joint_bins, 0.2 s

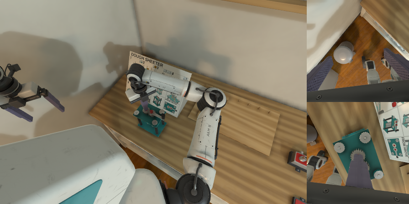R joints 93 41 -79 97 -86 103 46, 473 -199 201, 0 0 -100, 18 -98 0, 0. L joints 131 31 -114 72 123 -100 37, 509 222 349, 0 0 -100, 0 -100 0, 128. Torso joints 388. Base. Camera 44 -180 890, 54 -8 -84, -30 -95 -10

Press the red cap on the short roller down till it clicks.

126 128 127 128 126 126 127 0 127 127 128 127 128 128 127 255 128 128 128 128
